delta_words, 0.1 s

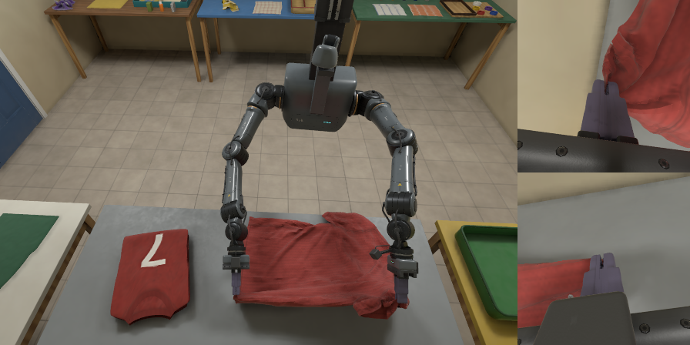R -85 1048 335, 1 37 -93, -100 0 -1, 2. L 435 926 274, -5 56 -83, 3 83 56, 3. Base. Camera 1937, 0 76 65, 100 0 0

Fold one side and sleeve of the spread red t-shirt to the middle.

R right 0 tipaway 0 close 1 L right 0 tipaway 0 close 1 B500500500
